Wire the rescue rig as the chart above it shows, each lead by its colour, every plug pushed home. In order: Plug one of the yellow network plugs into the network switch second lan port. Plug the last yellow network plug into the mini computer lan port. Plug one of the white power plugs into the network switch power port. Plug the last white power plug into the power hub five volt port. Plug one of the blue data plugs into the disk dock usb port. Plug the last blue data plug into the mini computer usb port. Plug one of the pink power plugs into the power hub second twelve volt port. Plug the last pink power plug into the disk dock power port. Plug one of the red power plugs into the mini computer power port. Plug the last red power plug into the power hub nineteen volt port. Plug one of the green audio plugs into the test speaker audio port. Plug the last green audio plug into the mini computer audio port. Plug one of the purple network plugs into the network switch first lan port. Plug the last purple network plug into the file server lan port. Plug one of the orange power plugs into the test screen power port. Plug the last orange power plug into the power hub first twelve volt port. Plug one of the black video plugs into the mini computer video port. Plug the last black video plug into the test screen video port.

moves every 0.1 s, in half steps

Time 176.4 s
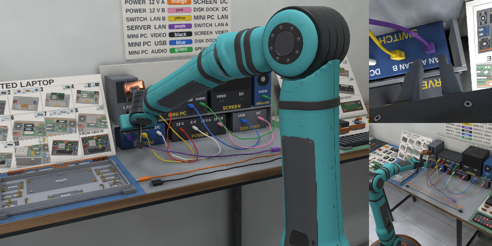C514 R451582565467552579408501461023

R536406418500500500484
R547410418500506500500
R562422423500514500500
R579454444498526501500
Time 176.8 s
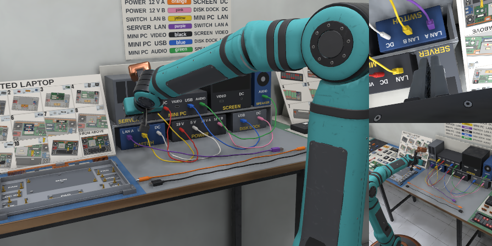C514 R459566550470552580407500464004

R592488467497536499500
R599514483496544500500
R601524489497546499500
R602524491497548499500
